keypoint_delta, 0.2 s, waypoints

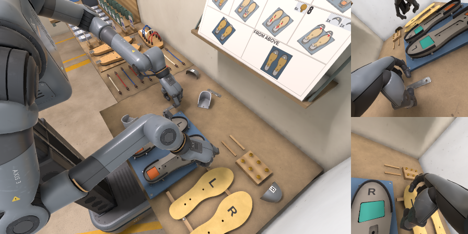R 45 593 268, -1 100 0, 100 1 -6, 27, tips 18 16 108, 27 76 109, 6 44 75, -13 40 66. L -54 654 581, 0 100 0, -73 -1 68, 15, tips 17 -25 107, 26 -68 109, 6 -44 75, -13 -40 67. Base. Camera 1529, -5 79 60, 100 6 0

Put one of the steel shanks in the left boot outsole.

R500500500504500500495500500t500500500i500500500m500500500r500500500 L495517495498500501504500495t500500500i500500500r500500500 B500500500
